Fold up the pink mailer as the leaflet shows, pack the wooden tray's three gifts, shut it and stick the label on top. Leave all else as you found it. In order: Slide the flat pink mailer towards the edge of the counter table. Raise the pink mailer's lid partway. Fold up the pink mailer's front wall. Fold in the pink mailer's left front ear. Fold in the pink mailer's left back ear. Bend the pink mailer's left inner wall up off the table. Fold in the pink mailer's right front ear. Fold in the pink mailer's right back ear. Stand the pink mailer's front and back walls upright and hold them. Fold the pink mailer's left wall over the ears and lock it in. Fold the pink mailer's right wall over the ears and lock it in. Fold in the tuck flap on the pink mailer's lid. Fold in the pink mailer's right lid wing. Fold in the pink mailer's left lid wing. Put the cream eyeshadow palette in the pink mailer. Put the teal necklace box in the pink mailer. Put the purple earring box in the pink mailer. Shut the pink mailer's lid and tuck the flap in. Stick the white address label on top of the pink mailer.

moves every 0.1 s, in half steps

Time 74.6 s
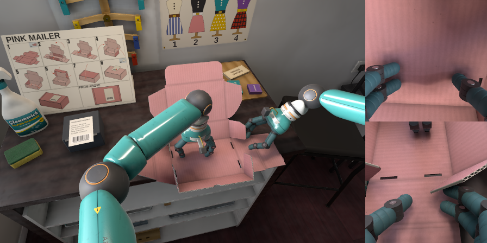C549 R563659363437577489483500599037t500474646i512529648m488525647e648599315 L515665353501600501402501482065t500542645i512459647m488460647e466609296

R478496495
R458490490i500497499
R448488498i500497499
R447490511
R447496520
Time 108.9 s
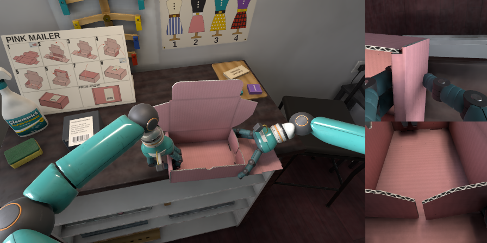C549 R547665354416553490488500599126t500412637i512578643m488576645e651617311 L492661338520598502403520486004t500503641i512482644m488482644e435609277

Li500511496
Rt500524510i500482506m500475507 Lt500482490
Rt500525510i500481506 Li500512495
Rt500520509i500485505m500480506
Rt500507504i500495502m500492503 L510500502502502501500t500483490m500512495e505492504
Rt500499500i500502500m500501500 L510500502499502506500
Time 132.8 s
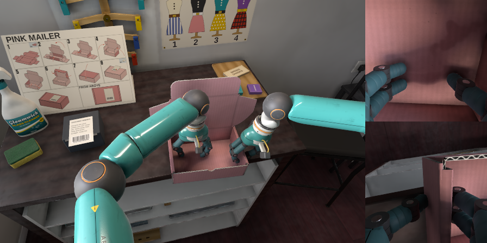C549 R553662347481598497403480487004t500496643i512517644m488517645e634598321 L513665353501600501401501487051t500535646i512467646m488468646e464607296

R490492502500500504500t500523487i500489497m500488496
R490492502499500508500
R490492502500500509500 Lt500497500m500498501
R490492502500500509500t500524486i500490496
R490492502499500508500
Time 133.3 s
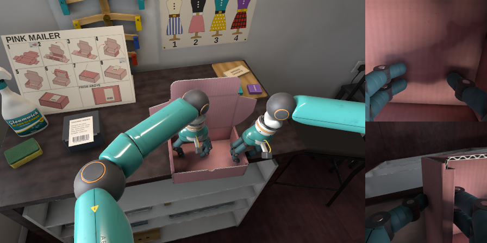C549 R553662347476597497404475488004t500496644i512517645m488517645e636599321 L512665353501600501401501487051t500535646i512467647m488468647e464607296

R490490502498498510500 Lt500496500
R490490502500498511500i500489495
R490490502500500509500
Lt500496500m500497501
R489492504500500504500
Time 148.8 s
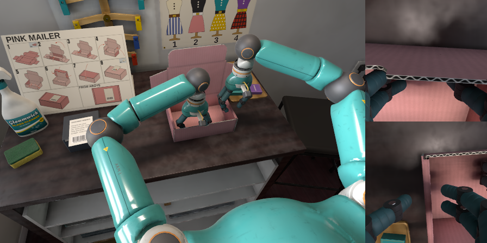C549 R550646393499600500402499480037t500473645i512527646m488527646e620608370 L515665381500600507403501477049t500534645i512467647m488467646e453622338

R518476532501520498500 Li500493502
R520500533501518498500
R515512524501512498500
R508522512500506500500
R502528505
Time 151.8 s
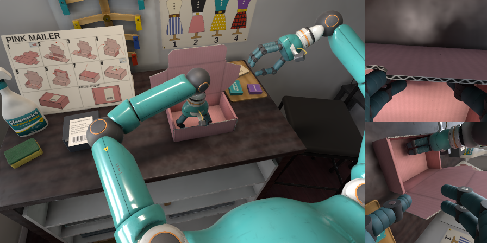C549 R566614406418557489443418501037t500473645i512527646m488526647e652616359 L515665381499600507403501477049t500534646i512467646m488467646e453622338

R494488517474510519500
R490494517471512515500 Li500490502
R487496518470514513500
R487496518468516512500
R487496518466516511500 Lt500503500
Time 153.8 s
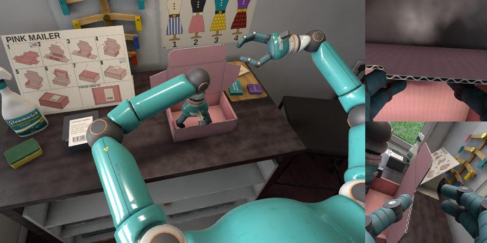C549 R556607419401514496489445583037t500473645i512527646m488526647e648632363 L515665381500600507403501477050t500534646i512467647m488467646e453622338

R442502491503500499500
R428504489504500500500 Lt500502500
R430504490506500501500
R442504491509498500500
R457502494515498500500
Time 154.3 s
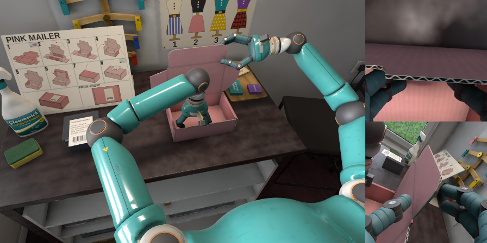C549 R538608416401514495488440579037t500473645i512527646m488526647e640633367 L515665381500600507403502477050t500534645i512467646m488467646e453622338

R476504496524500500500
R495504498533500500500e505500498 Li500488502
R504504500538498499500
R504504500537498501500 Lt500503501
R502506501535498500500
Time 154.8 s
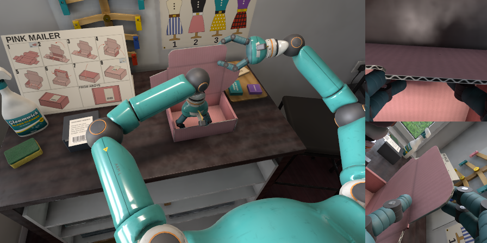C549 R537609415401515499488418556037t500473645i512527646m488526647e640635367 L514665381500600507403502477050t500534645i512467646m488467646e453622338

R503504499536498499500
R503504499536498499500
R503504499535498500500t500499500
R503504499537498501500e508504497
R503506499538500499500
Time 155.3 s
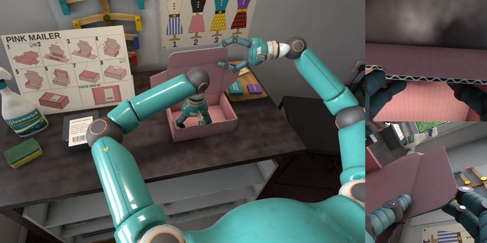C549 R538609414401514503487404524038t500472645i512528647m488526647e642637366 L514665381500600507403501477050t500534645i512467646m488467646e453622338

R503508499537502497500t500500501i500498500
R504508500537502497500 Li500488502
R504508500537502497500i500496500
R503508497537504495500
R503508497539506496500t500499500i500495499
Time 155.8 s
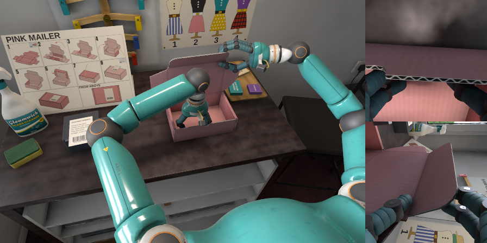C549 R539610412402514511485402491038t500473646i512529647m488526647e645639364 L515665381500600507403501477050t500534646i512467646m488467646e453622338

R503508497537506495500i500494499
R503508497538506493500i500494499
R503508497538506493500i500494499
R503510497537506491500t500498500i500494499e520494489
R503510497537506491500i500494499e520488489
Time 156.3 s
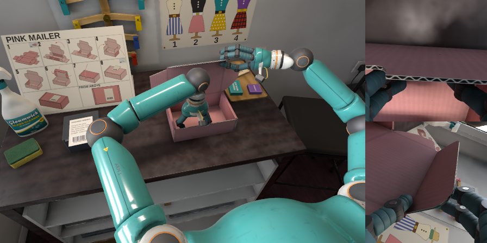C549 R540611410403514522478411459036t500474645i512528647m488526647e650639361 L515665381500600507403501477050t500534646i512467646m488467646e453622338

R503512497537506491500t500497500
R505512498535506490500i500494499
R505514498534506489500
R504514500534506489500t500496501
R504516500534506487500
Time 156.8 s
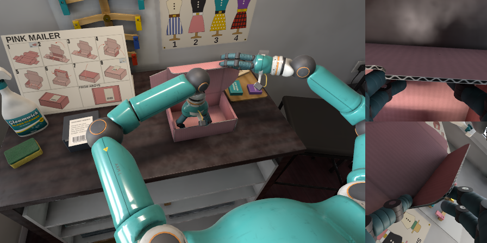C549 R541612409406514532468432434036t500474645i512527647m488526647e655638359 L514665381500600507403501477050t500534645i512467646m488467646e453622338

R504516500535506485500i500494498
R504516500535506485500t500496501 Lt500504500
R505520502533506486500t500496501i500493498
R505532502527508488500
R505542504518512490500t500495501 Lt500503501
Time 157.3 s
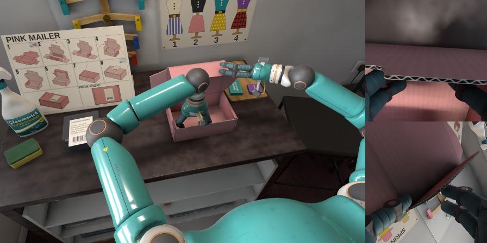C549 R542617408410513542456458420037t500473645i512526647m488526647e658637356 L514665381500600507403502477051t500535645i512467646m488467646e453622338

R502540505498514499500
R499536508481512509500 Lt500502501
R499532508469510515500
R499532508466510517500t500498500i500496499
R496528509466508517500i500497499
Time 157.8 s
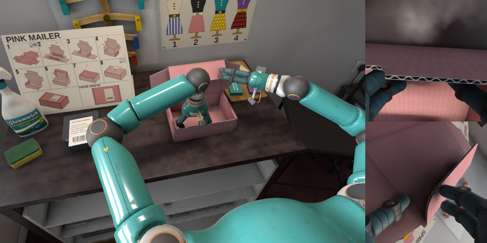C549 R542625409413513548455439435038t500470646i512524646m488526647e657645355 L514665381500600507403501477051t500535646i512467646m488467646e453622338

R496526509469506515500t500499500 Lt500501500
R497516507481504509500t500501500i500498500
R496508505495500502500i500498500
R498498504510496492500t500503499m500498499 Lt500500501
R501490503522494486500t500506499i500497500m500495499
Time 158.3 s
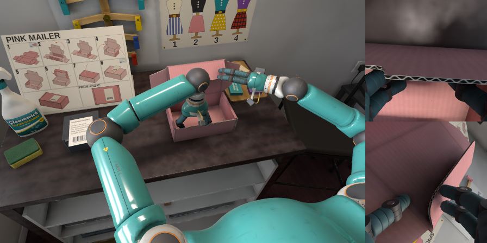C549 R542625409413514547456436438037t500471645i512525646m488526646e657647356 L514665381500600507403501477051t500535646i512466646m488467646e453622338

R501492503515496491500t500505499i500498500m500496499 Li500489503
Rt500500501i500502500m500502500
R500502504500500500500t500498501i500502501
hold
Rt500499500i500501501
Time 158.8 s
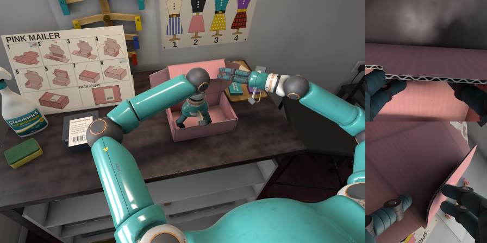C549 R542624409413514547455440434037t500473646i512528647m488526646e657644355 L514665381500600507403501477051t500535646i512467647m488467646e453622338

Lt500499500i500489502
R499502502503500499500
R499494502512496492500i500499500 Lt500499499
R502486501521494488500
R502480501518492490500i500498500
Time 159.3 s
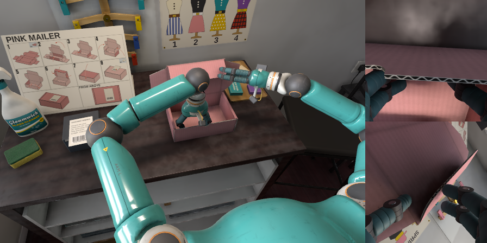C549 R542622408412514546454450427038t500473646i512528647m488526646e658641355 L514665381500600507403502477051t500535645i512467647m488467646e453622338

R500478500504492495500 Lt500499500
R499476502489492504500
R501478503476490509500i500497499
R508480506470492513500 Lt500499500
R516482507467494514500i500497499 Li500490502
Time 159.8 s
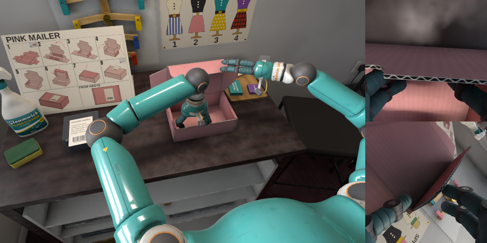C549 R543615408408514536464435433037t500473646i512527647m488526646e658637356 L514665381500600507403502477051t500535645i512466647m488467646e453622337

R524490511466494513500i500497499
R529492513464494512500 Lt500498500
R534492513467494509500
R541492516472492509500i500499500e508508493
R565496527482486505500i500501501
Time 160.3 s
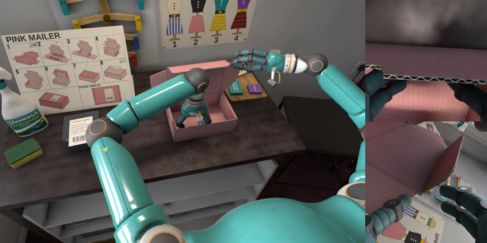C549 R553613411404514525475415453036t500473646i512525646m488526646e660639355 L514665381500600507403502477050t500534645i512466647m488467646e453622337

R584496533495480502500
R574502527493482501500 Li500491502
R548506520483492499500
R523510513473500497500
R507514508467506496500
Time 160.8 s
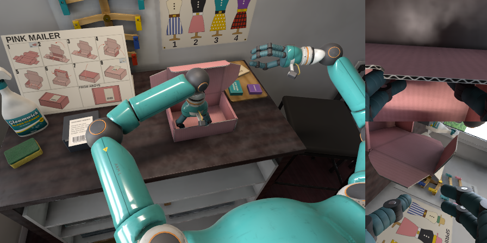C549 R567614416402517513479409465037t500473646i512526647m488526646e660642354 L514665381500600507403502477050t500534645i512466647m488467646e453622338

R501516507465508495500 Li500491502
R501514507464508497500e508478497
R499514506464508497500
R500514504464508497500 Li500492502
R500514504464508497500
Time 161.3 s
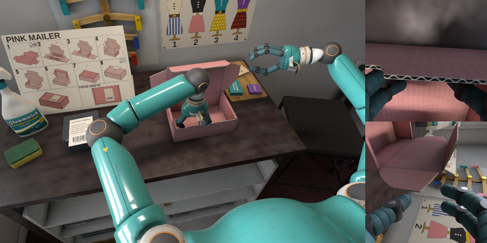C549 R567617417404525513475403500037t500473646i512526647m488526646e661637354 L514665381500600507403502477050t500534645i512466647m488467646e453623338

R502514505465508495500
R502514505465508495500
R501514507464510497500
R499516506464508497500
R500514504466508498500
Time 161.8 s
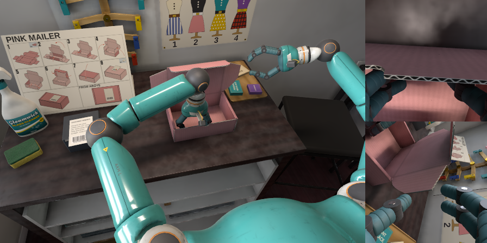C549 R568621418406532510473410534037t500473646i512526647m488526646e660634355 L514665381500600507403502477050t500534645i512466647m488467646e453622338

R499514506466508498500e496484505
R501514507465508495500 Li500493502
R502514505465508495500
R502514505464508497500
R499516506464508497500
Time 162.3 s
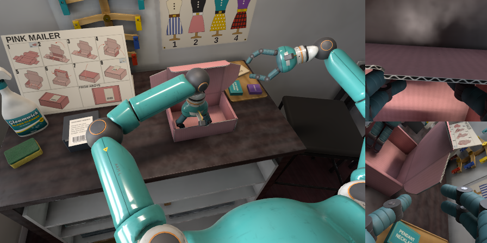C549 R568625419408538505474428564037t500473646i512526647m488526646e658631356 L514665381500600507403501477050t500534645i512466646m488467646e453622338

R499516506466508498500
R499516506464508497500 Lt500498500
R501514507464508497500
R502512505464508497500
R502516505465508495500
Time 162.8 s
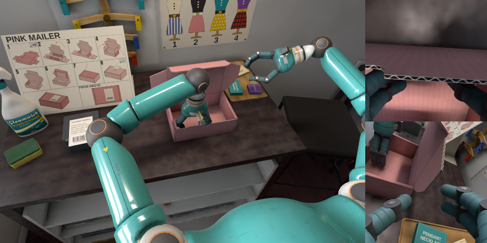C549 R568629420409542498478455587037t500473646i512526647m488526646e655630359 L514665381500600507403501477050t500534645i512466646m488467646e453622338

R499516506465508495500
R499514506464508497500e487492509 Lt500497500
R501514507466508498500e491492505 Li500494502
R501514507466508498500
R501516507464508497500
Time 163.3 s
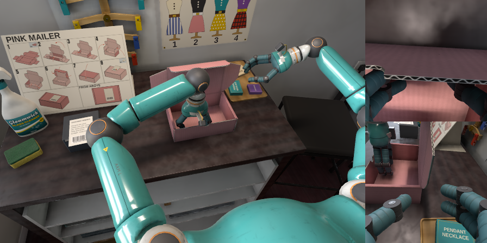C549 R568632421410542491484487598037t500473646i512526647m488526646e652629361 L514665381500600507403501477050t500534646i512466646m488467646e453622338

R500514504467508496500
R501510503479506497500
hold
hold
hold
R478504538498506514500t500498500i500502500m500502501
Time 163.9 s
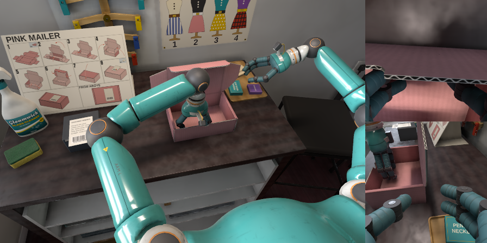C549 R568634421410542488487500599037t500473646i512526647m488526646e650629362 L514665381500600507403501477050t500534646i512466646m488467646e453622338

R457504571497512527500
R443506558498512523500
R441502524500508515500 Li500495502
R460502482499504508500
R481502454
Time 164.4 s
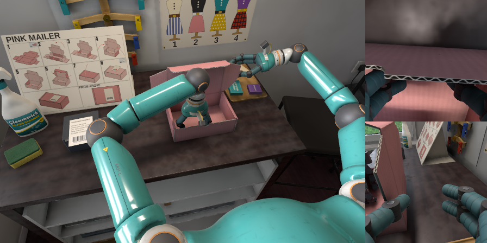C549 R555634429404526495495500600040t500471646i512528647m488528647e642636366 L514665381500600507403501477050t500534645i512466646m488467646e453622338

R492502439
R489502438 Lt500498500
R473502444
R460504453
R446502469t500496501
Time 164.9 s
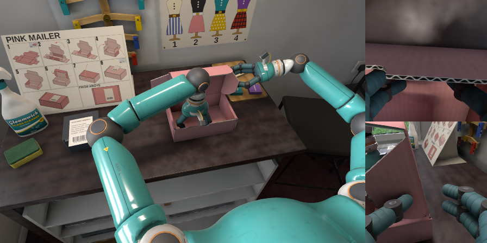C549 R550634414404526495495500600036t500475644i512528647m488528647e652638360 L515665381500600507403501477050t500534646i512467646m488467646e453622338

R439500484 Li500494502
R459500494500500500500t500494502
R484500502t500496501
Lt500499500
hold
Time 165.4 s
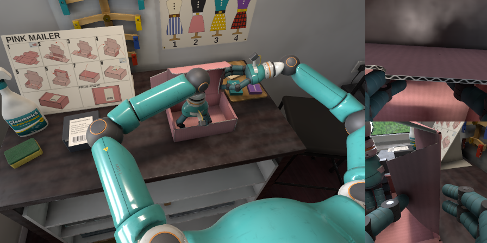C549 R542634412404526495495500600042t500469646i512528647m488528647e648638362 L515665381500600507403501477049t500534646i512467646m488467646e453622338

hold
hold
R489502504t500509500i500491500m500491500
R482502505t500513500i500487500m500487500
R478502505t500513500i500487500m500487500
R480500506t500502499i500499499m500499499
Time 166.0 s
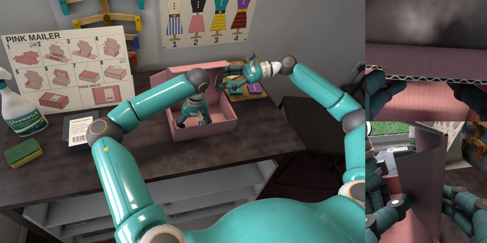C549 R539634412404526495495500600025t500477647i512519647m488520648e646638364 L515665381500600507403501477049t500534645i512467646m488467646e453622338

R482500505t500503497i500500498m500499498 Lt500499500
R484500506t500508496i500494497m500493497
R488502508t500509499i500493499m500492499
R490502507
R493502506t500506499
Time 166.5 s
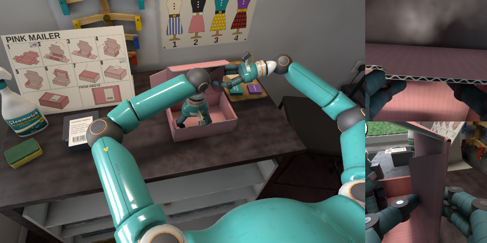C549 R535634413404526495495500600014t500484645i512515646m488515646e643638365 L515665381500600507403501477049t500534645i512467646m488467646e453622338

R496500505t500505498i500496499m500496499
Rt500506498i500495499m500495499
R498500504t500506498i500495498m500494498
Rt500506498i500494498
Rt500507498m500494498 Lt500500501
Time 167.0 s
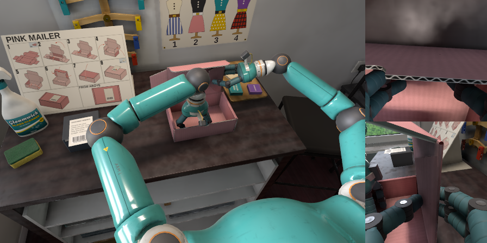C549 R535634414404526495495500600006t500488644i512511645m488511645e642638366 L515665381500600507403501477049t500534645i512467646m488467646e453622338

Rt500507497i500495499m500494498
Rt500508497i500494499m500493498
Rt500507497m500494498
R499502502t500506498i500496499m500495499
Rt500504499i500498499m500497499
Rt500502500i500499500m500498500 Lt500500499
Rt500501500i500499500m500499500
R502502501i500499500m500499500
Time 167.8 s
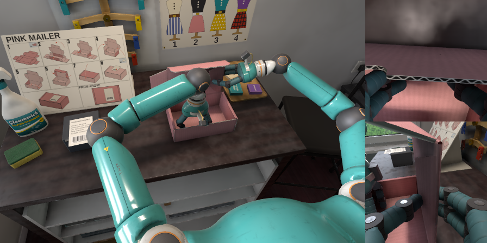C549 R535634414404526495495500600006t500488645i512511646m488511646e643639366 L515665381500600507403501477050t500534645i512467646m488467646e453622338

R505502502t500500499i500500499m500500499 Li500493503
R507502503t500498500i500502500m500502500
R509500504t500497499i500503499m500503499 Lt500500501
R512500503t500497500i500504500m500504500
R510502502t500487500i500515500m500514500
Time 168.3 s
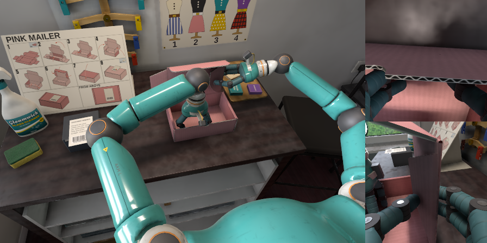C549 R537633414404526495495500600014t500483645i512514646m488514646e644639365 L515665381500600507403502477050t500534645i512467647m488467646e453623338

R507502503t500481500i500521500m500518500
R510502502t500480499i500517500m500514500
R518502499t500485499i500508500
R529502500t500491500i500501501
R548502506
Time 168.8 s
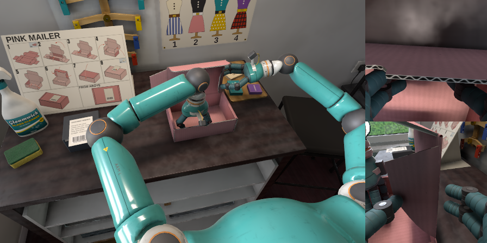C549 R542633413404526495495500600053t500461644i512532646m488530646e647639363 L515665381500600507403502477050t500534646i512467647m488467646e453622338

R561502515t500503501 Li500492502
R567502531t500508501i500499500
R560502538t500509501e505494498
R536502527e503492499
Rt500503500
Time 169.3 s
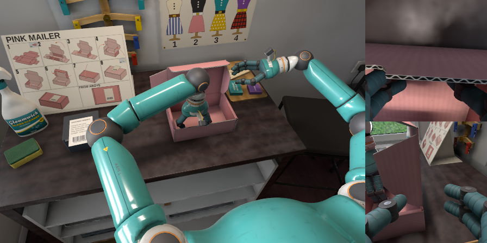C549 R557633419404526495495500600046t500467646i512531647m488531646e651638361 L515665381500600507403502477050t500534646i512467647m488467646e453622338

hold
R499500502
R503500499501500498500t500498500i500502500m500502501 L498516499t500496500i500501501m500504500
R514500484502496486500 L498486499t500494499i500504500
R525500465503490473500m500502500 L496448498t500484496i500513498m500512498e505458498
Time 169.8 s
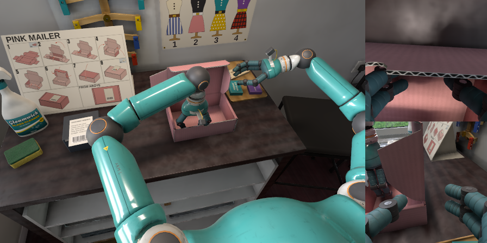C549 R559634417406533493493500600048t500467646i512532647m488532647e652636360 L514662381499600506403501477043t500530645i512468647m488470646e454622338

R530496454504488467500 L496418498t500475492i500522494m500519495e507434494
R532496453505488465500t500499500i500501500e509472495 L494414495t500480494i500518495m500516496e505428489
R531498455504490467500e513456491 L487422494501500498500t500509503i500495501m500495502e499434482
R529500456504488467500 L477430496501500494500e486454478
R521498468504490476500 L476458496500502491500
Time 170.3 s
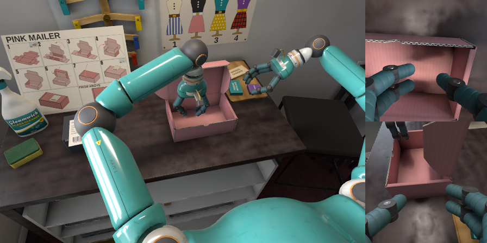C549 R568633404422561486482499598050t500466646i512533647m488533646e657624357 L511641379502600507403503477032t500525645i512476646m488476646e453605334

R506500487 L486488498
hold
hold
L500500500
hold
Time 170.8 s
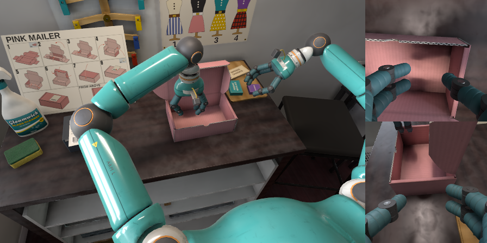C549 R568633404423562486481499598050t500466646i512533647m488533646e657623357 L510640379503600507403505478039t500529646i512473646m488473647e451605333

R502500495502498496500 L487498499500500496500
R510500483504492486500 L465492495501500487500
R510498474506486481500 L441488491503500479500
R503498473510480483500 L427488487502500472500
R497502481515476487500 L423490487502500470500
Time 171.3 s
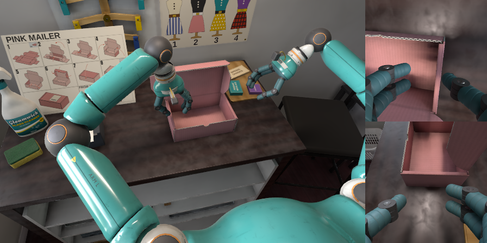C549 R570633398433572482469495595050t500466646i512533647m488533646e656621358 L496638377521597508405522478039t500529646i512473646m488473647e439608324

R492502490516472490500 L422490489502502470500
R489502495515470491500 L428490489500500471500e447512437
R487502494517468492500 L437492493496496474500e460510447
R485504493519470493500 L452496500495490478500
R487504494517470492500 L471498506490486482500
